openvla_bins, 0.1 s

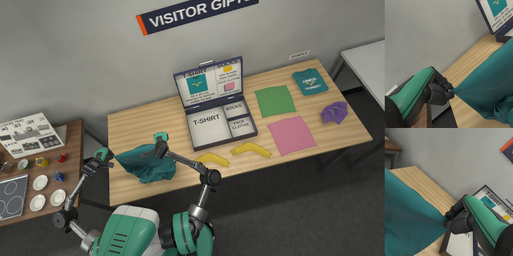R -185 88 1313, 9 31 95, -35 -88 32, 0, tips 15 36 125, 21 50 125, 4 52 126, -12 47 122, -28 49 109. L -484 168 1324, 14 29 95, 9 95 -30, 0, tips 14 -39 125, 21 -51 126, 4 -44 124, -12 -47 122, -28 -49 109. Base. Camera 2270, -16 -46 -87

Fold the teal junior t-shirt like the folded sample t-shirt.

127 128 120 131 128 128 0 128 128 128 128 128 128 128 128 128 128 128 128 128 128 128 127 128 120 128 128 128 0 128 128 128 128 128 128 128 128 128 128 128 128 128 128 128 128 128 128
